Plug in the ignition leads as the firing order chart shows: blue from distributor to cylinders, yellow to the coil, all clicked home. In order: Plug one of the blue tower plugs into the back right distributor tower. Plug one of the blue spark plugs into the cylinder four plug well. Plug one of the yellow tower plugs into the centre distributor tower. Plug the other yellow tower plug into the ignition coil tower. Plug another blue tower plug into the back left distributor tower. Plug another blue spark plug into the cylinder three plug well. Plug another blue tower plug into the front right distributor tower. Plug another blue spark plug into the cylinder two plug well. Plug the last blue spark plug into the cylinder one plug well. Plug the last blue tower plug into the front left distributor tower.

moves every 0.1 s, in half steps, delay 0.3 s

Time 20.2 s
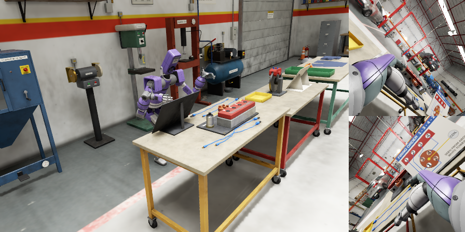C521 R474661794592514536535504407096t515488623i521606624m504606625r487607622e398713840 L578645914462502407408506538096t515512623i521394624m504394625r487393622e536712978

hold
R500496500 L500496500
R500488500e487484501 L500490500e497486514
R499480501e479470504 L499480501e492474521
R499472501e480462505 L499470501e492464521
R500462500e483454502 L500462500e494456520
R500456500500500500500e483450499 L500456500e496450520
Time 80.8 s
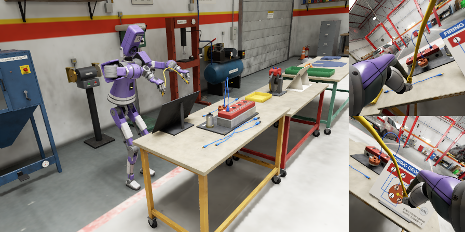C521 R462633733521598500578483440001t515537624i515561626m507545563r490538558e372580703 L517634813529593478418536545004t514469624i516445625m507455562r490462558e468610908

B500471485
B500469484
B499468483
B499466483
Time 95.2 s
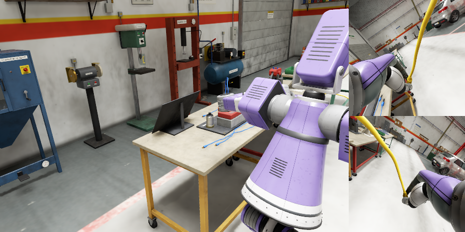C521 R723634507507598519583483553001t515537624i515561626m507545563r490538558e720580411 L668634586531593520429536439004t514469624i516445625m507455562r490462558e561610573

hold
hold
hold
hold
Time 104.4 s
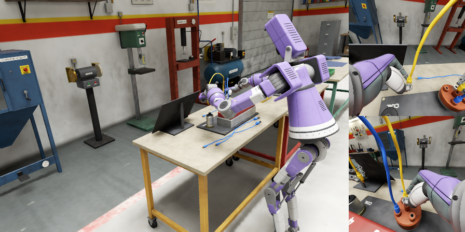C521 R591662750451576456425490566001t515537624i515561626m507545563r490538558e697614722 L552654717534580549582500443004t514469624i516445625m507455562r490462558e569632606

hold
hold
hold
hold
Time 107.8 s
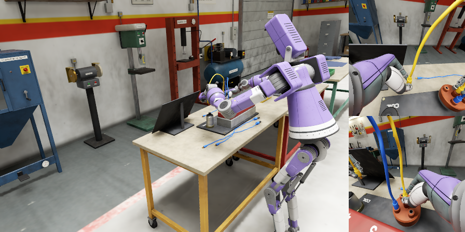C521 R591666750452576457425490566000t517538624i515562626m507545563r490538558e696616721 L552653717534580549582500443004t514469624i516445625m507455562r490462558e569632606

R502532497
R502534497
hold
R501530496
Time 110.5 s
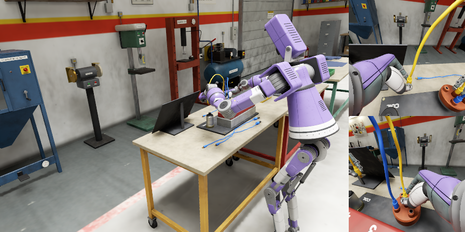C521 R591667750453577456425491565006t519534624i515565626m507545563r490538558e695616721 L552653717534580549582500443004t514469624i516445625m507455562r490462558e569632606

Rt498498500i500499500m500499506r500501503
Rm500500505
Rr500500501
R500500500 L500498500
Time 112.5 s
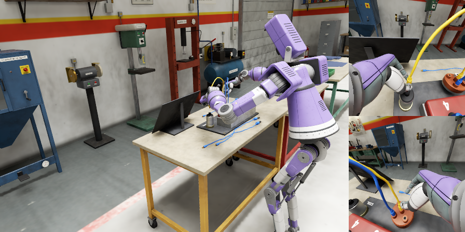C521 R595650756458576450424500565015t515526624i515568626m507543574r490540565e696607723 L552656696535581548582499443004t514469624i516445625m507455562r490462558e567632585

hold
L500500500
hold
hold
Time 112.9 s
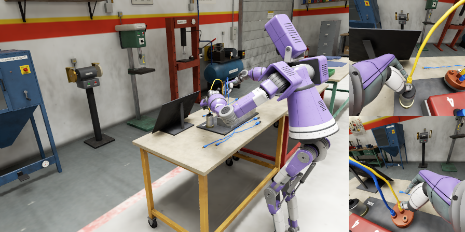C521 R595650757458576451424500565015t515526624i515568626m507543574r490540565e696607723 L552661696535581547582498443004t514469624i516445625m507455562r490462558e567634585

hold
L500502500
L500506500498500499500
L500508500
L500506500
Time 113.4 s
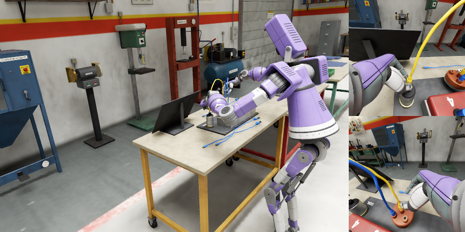C521 R595650756458576451424500565015t515526624i515568626m507543574r490540565e696607723 L552661696535581547582499443004t514469624i516445625m507455562r490462558e568634585

L500506500
L500508500
L500508500
L500508500
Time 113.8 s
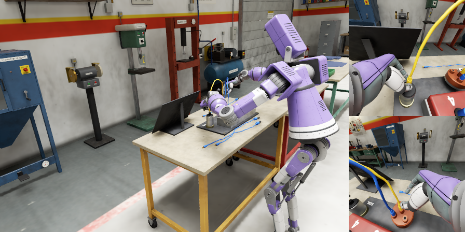C521 R595650757458576451424500565015t515526624i515568626m507543574r490540565e696607723 L552662696535581547582498443004t514469624i516445625m507455562r490462558e568634585

hold
hold
hold
L501510498
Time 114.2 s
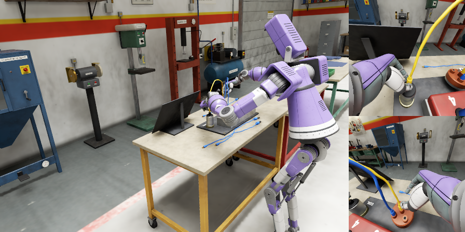C521 R595650756458576451424500565015t515526624i515568626m507543574r490540565e696607723 L552663696535581547582498443004t515469624i516445625m507455562r490462558e568634585

L501516498
L501520498
L503522500
L503518500
L504522498
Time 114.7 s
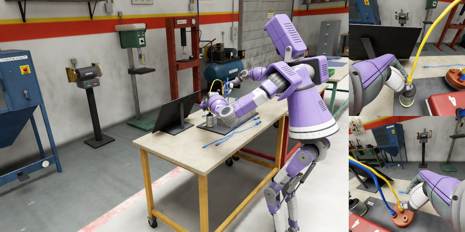C521 R595650756458576451424500565015t515526624i515568626m507543574r490540566e696607723 L552664696535581547582498443004t516469624i516445625m507455562r490462558e568635585

L504526498
L504528498
L504530498
L504528498
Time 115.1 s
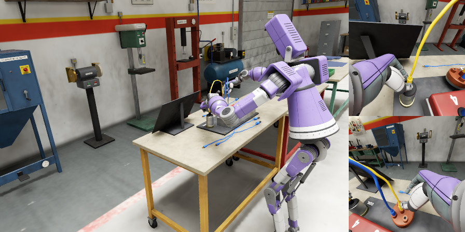C521 R595650756457576451424500565015t515526624i515568626m507543574r490540565e696607723 L552666696535581548582499443004t516469624i517445625m507455562r490462558e569636584

L506530499
L507528498
hold
hold
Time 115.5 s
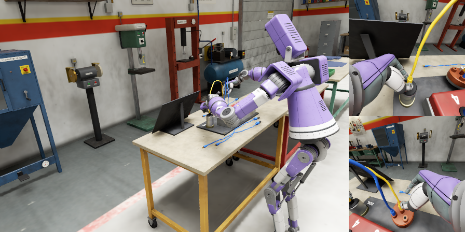C521 R596650756457576451424500565015t515526624i515568626m507543574r490540565e696607723 L552667696535580549582499443004t517469624i517446625m507455562r490462558e569636584

L506520499
L504512501
L503504500i502515494
L502496501497500498500
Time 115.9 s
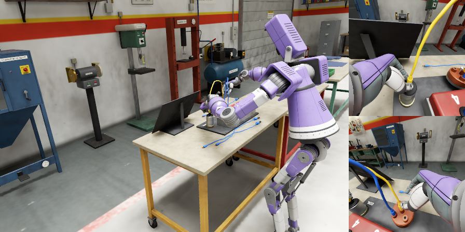C521 R595650756458576451424500565015t515526624i515568626m507543574r490540565e696607723 L552667696535580549582499443004t517469624i517445625m507455562r490462558e569636584

hold
hold
hold
hold
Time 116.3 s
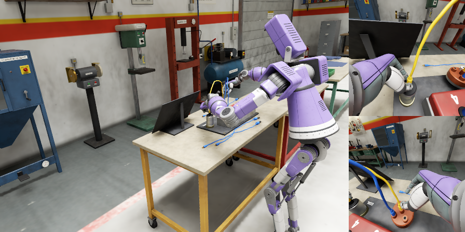C521 R595650757458576451424500565015t515526624i515568626m507543574r490540565e696607724 L552666696536581547582497443004t515469624i516445625m507455562r490462558e569636585

Lt502484495i502512495
L500498500t501495499i501504499
Lt500501500i500499500
Lt500501500i500499500
Lt500501500i499499500
Lt500502500i499498500
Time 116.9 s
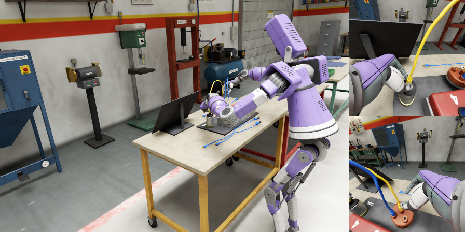C521 R595650757457576451424500565015t515526624i515568626m507543574r490540565e696607723 L552666696536581547582497443006t515470625i516443626m507455562r490462558e569636585

Lt500505500i499493500m500500502r500500501
Lt500506500i499490500r500499504
Lt500503500m500500505r500498506
Lt500499500m499501508
Lr500499503
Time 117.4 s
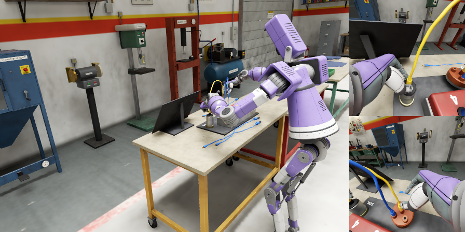C521 R595650757458576451424500565015t515526624i515568626m507543574r490540565e696607723 L552666696536581547582497443015t515475625i515436626m507455564r490462560e569635585

Lm500499504r500499502
Lm500500502
Lm500500502
hold
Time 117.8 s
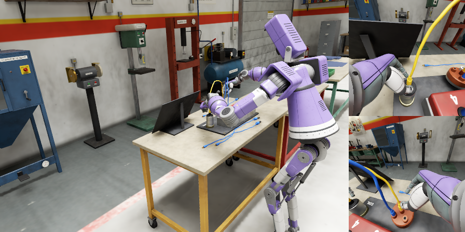C521 R595650757458576451424500565015t515526624i515568626m507543574r490540565e696607723 L552666696536581547582497443016t515474625i515431626m506456572r490460565e569635585

Lm500500502
L498498499
L495490494
L491478486
L484468478
R502500497504502498500 L478460473499500504500
R507500490516506495500 L477466470497500510500
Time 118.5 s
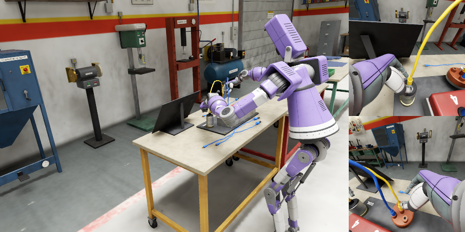C521 R595650757458576451424500565015t515526624i515568626m507543574r490540565e696607723 L551664695536581547582497443015t515474625i515431626m506456574r490460566e568634584

R512500481527508490500e539454512 L476476469495500516500
R513500480527508490500 L472484467492500524500
R510500483523506492500 L468488463490500530500
R513502482524508491500 L467494468490500530500e492478474
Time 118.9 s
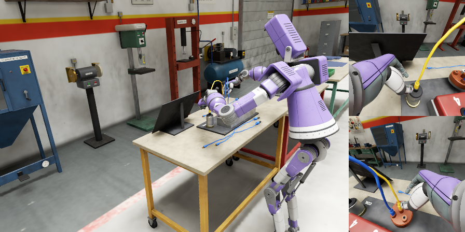C521 R596650755459581459426496567015t515526624i515568626m507543574r490540566e701601725 L546657689531583546582501443015t515474625i515431626m506456574r490460566e566629578

R514500478528510489500 L469494474491500528500
R516500475532510487500 L470494477491500528500
R515500476534510488500 L473500480492500527500
R514500478533510490500 L475502484492500527500
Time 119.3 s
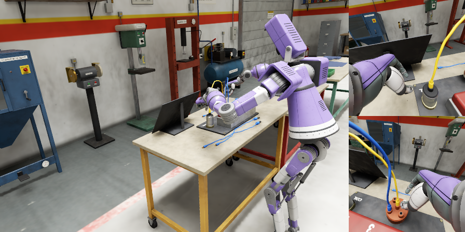C521 R599651752463590478430488570015t515526624i515568626m507543574r490540566e705591726 L538655681512591540581515443015t515474625i515431626m506456574r490460566e564625573

R513502480533510490500 L474502485492498527500
R513502480534510488500 L474502485492498527500
R512502477534510488500 L471504486491500528500
R513502480530508490500 L468506486490500530500
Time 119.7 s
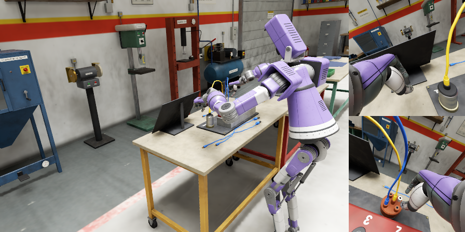C521 R603651747470595504433476571015t515526624i515568626m507543574r490540566e707592726 L532654677492594535576528441015t515474625i515431626m506456574r490460566e564624571

R513504480528508489500 L466506485489498534500
R512504481528508489500e471500498 L466506485491498536500
R510504480528508489500 L465506484491500536500
R510504480527510490500 L465508484489500534500
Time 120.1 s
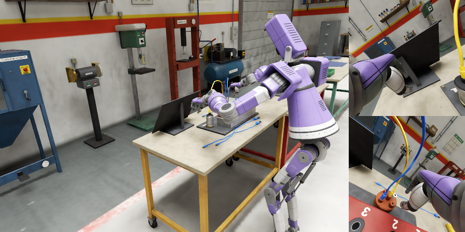C521 R606651744479593529436464568015t515526624i515568626m507543574r490540566e704594726 L524655673471592528569540439015t515474625i515431626m506456574r490460566e565625570

R512504481527510490500 L465506484489498534500
R510504487523506492500 L472508487491498528500
R506502489515504494500 L482506491494500521500
R502502494508504496500 L491502496
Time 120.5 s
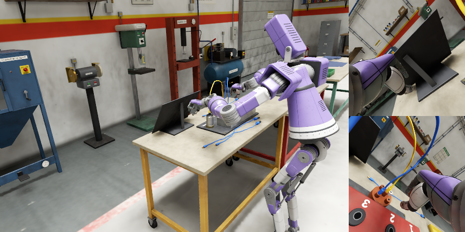C521 R609652741487587547437456564015t515526624i515568626m507543574r490540566e698595725 L516656670450584522558551437015t515474625i515431626m506456574r490460566e566627569

hold
hold
hold
B499500500
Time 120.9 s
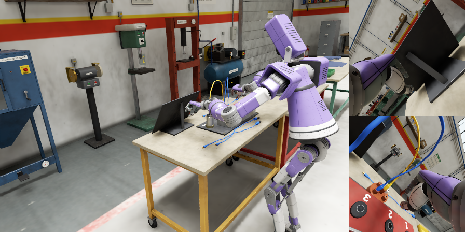C521 R610652739493581559438451561015t515526624i515568626m507543574r490540566e694596724 L511657668437576518550557434015t515474625i515431626m506456574r490460566e567629568

B492498501
R501500498 L500500500 B480494502
B467489504
L508494496500500503500 B456486506
R507496498 B448483507
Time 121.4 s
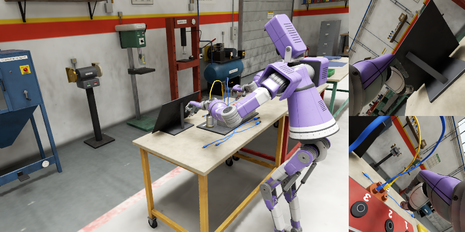C521 R611652738494581558437451561015t515526624i515568626m507543574r490540566e696596722 L512657667438576518550557434015t515474625i515431626m506456574r490460566e570629566

L501500498 B443482507
B445483507
B449484507
B457486505
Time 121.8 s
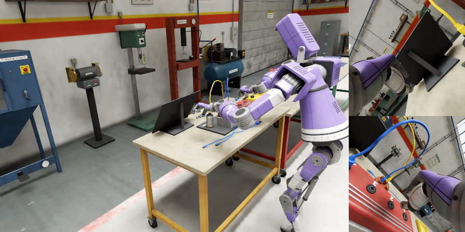C521 R628652724492581558436451560015t515526624i515568626m507543574r490540566e714596710 L530657652436575517551557435015t515474625i515431626m506456574r490460566e591629551

B468489504
B481494503
hold
hold
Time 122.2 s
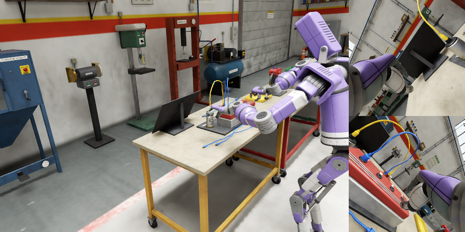C521 R645652711491581558435451558015t515526624i515568626m507543574r490540566e729596699 L548656636436575516552557436015t515474625i515431626m506456574r490460566e609629538

hold
hold
hold
hold
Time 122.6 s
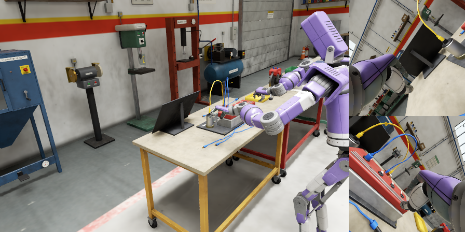C521 R646652709491581558435451558015t515526624i515568626m507543574r490540566e730596699 L550657634436575515552557437015t515474625i515431626m506456574r490460566e610629537

hold
hold
hold
R499512494501504493500t500499500i500501499 L497510495492498501500
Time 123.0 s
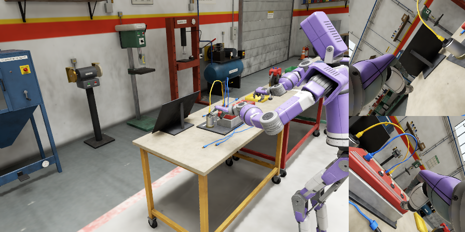C521 R646652709491581558435451558015t515526624i515568626m507543574r490540566e730596699 L550657634436575515552557437015t515474625i515431626m506456574r490460566e610629537

R498524490500506484500t500496500i500504499 L489520491482496500500t500501500
R493536487499508476500i500504500 L483530486473494501500
R493542487500512472500 L480536484467492502500
R494544485500512469500 L480540481466492501500
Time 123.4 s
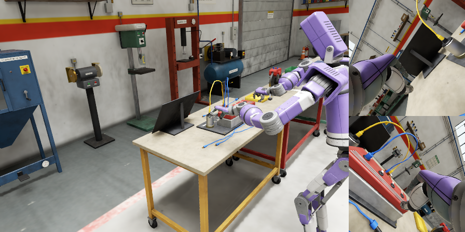C521 R646654708495581558434453559016t515525624i515568625m507543574r490540566e727597698 L550658633436576511553554435015t515474625i515431626m506456574r490460566e610629538

R495546483500512469500e442514473 L480538481466492501500
R494546482501512470500 L480538484466492503500
R494548482500512469500 L480540484465492502500
R494546485500512469500 L478540482466492501500
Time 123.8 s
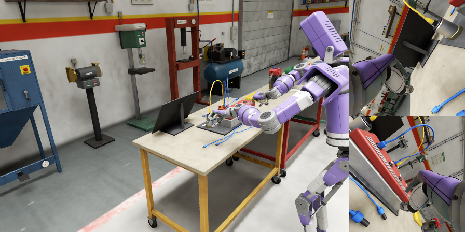C521 R646663705518580557431469565021t515522624i515572625m507543574r490540566e715601693 L545666629435575489556538426016t515475625i515431626m506456574r490460566e609630544

R494546485498512470500 L480540481466492501500
R495546483500512472500 L480540481465492502500
R495544483500510472500 L481540482467492502500
R494538488499508476500 L484532487473494501500
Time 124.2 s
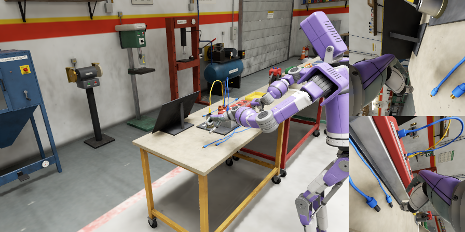C521 R646673702541573554432485572021t515522624i515572625m507543574r490540566e703608684 L540675624435568466560519422016t515475625i515431626m506456574r490460566e609632552

R496526492500506484500 L489522491480496502500
R499514494501502493500 L494510495
R500506497500500497500 L500504497
L501500498500500500500
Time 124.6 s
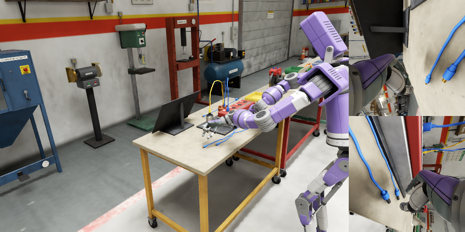C521 R645682699559563550436499577021t515522624i515572625m507543574r490540566e695614676 L536682620437558448564502423016t515475625i515431626m506456574r490460566e610634559

hold
hold
hold
R502514501e495502493 L500516500
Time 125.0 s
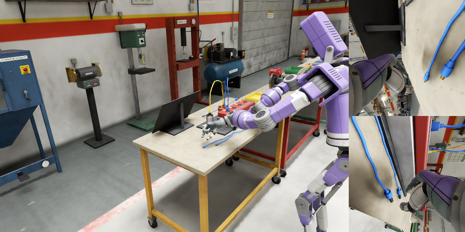C521 R645683698561562550437500577021t515522624i515572625m507543574r490540566e695615675 L536683619437556447564500424016t515475625i515431626m506456574r490460566e610634559

R500532503 L498534499
R499544502500498500500 L497548500
R499552502502496501500 L497552500
R500544503e505542484 L500544500500500500500
R500534500e509540486 L500532500
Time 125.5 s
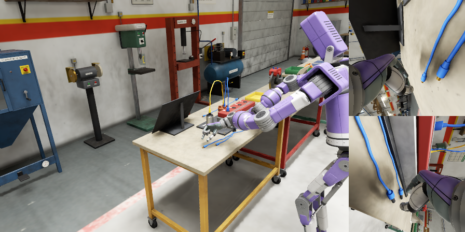C521 R646686699561562550437500577021t515522624i515572625m507543574r490540566e694616673 L536687619437556447565500424016t515475625i515431626m506456574r490460566e611635561

R500524500e507530488 L500524500
R500514500e505518491 L500516500
R500508500e504510495
hold
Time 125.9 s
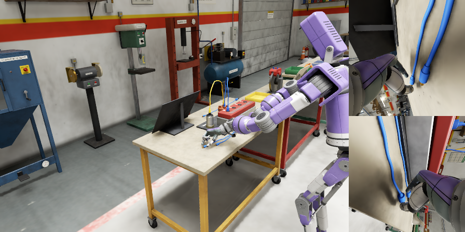C521 R645696699560562551436500576021t515522624i515572625m507543574r490540566e695626669 L536697619437556446565500424016t515475625i515431626m506456574r490460566e614639565

hold
hold
Rt500503500i500497500 Lt500496500i500505500
Rt500505500i500495500 Lt500494500i500507500
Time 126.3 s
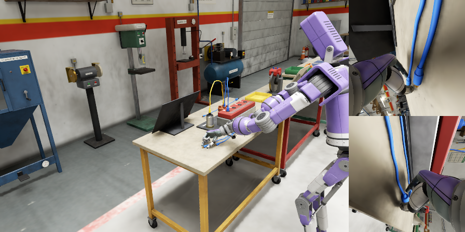C521 R645698699560562551435499576021t515522624i515572625m507543574r490540566e695627668 L536698619437556446565500424016t515475625i515431626m506456574r490460566e614639566

Ri500495500 Lt500494500i500507500
Rt500504500i500495500 Lt500495500i501507500
Rt500503500i500495500 Lt500495500i501507500
Rt500503500i500495500 Lt500495500i501507500
Rt499504500i500494500 Lt501495498i501507497m500500499
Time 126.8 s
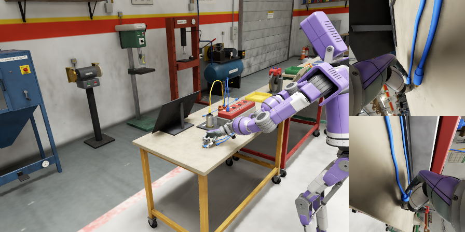C521 R645698699560562551435499576014t515526624i515567626m507543574r490540566e695627668 L536698619437556446565500424007t515469625i515439626m506456574r490460566e614639565

Rt500499500i501494500 Lt502487495i503514494m500500497r500500498
Rt500506498i501492497 Lt503479492i504521491r500500497
Rt502515495i503486494m500500497r500501498 Lt503477492i504521491m500500497r500500497
Rt502523492i503482492r500500497 Lm500500497r500500497
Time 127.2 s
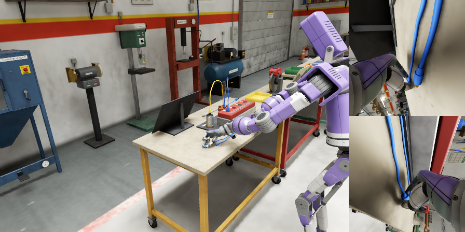C521 R645698699560562551435499576009t515529625i515563626m507543574r490540566e695627668 L536698619437556446565500424004t515468625i516443626m506456574r490460566e614639565

Rt502522493m500500497r500500497 Lm500500497r500500497
R500500500m500500497r500500497 L500500500m500500497r500500497
Ri503482493m500500497r500500497
Rm500500497r500500497 Lm500500497r500499497
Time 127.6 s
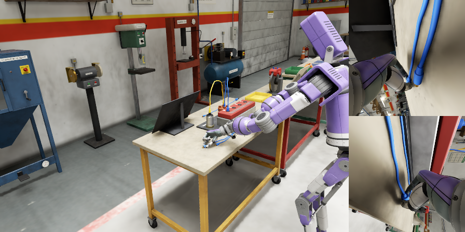C521 R645698699560562551435499576007t515530624i516560625m507543571r490540563e695627668 L536698619437556446565500424002t514467624i516443626m506456570r490460562e614639565

hold
Rt503520493m500500497r500501497 Lt504478492m500500498r500503500
Lr500503500
Rm500500497r500501498 Lm500500499r500502501
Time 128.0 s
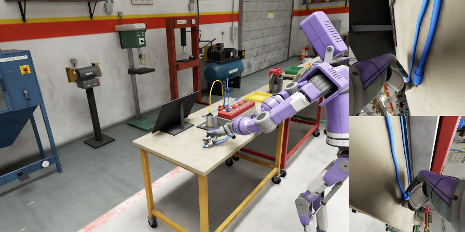C521 R645698699560562551435499576007t515530624i516560625m507544567r490540559e695627668 L536698619437556447565500424002t514467624i516443626m507456566r490459558e614639565

hold
Rm500501498r500501499
hold
hold
hold
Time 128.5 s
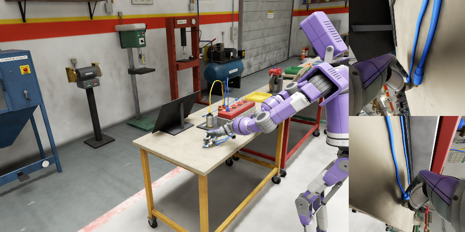C521 R645698699560562551435499576007t515530624i516560625m507545563r490542556e695627668 L536698619437556446565500424002t515467624i516443626m507456565r490462559e614639565

hold
hold
Rr500498501
hold
Rr500498501
Rr500498501
Rr500498501
Rr500498501
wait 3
R498482499495500503500 L502480501505498497500
R497460497490500510500 L503458503512496492500e482478475
R495440496486498514500 L505440504517496488500
R494432495485498516500 L506432505520496485500
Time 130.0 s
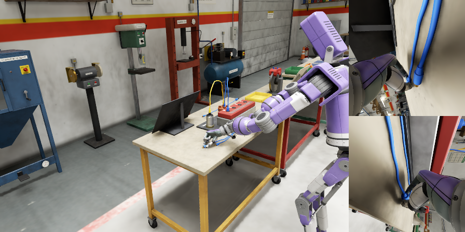C521 R645696699559563550435500576007t515530624i516560625m507545563r490538558e696626670 L536697619438557447565500424002t515467624i516443626m507456565r490462559e613639564

R489430494485498521500 L508428506524498486500
R485436493488496524500e527462540 L509434508530500488500
R484448492493496525500e520470529 L509446505533502491500
R482456490494496526500e519480521 L509454505535504492500
